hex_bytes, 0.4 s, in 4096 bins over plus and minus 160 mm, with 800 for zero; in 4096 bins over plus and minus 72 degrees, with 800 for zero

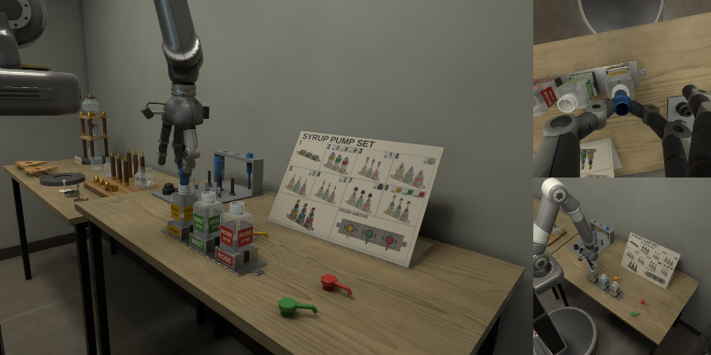R -206 192 901, -2 100 4, -53 -5 84, 17, tips 0 -21 175, 30 95 176, 0 19 177, -30 95 176. Base. Camera 381, 1 23 97, 100 -3 0

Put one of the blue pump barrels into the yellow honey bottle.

8017F194A800800800FCB8007F380080080080080080D800800800800800800800
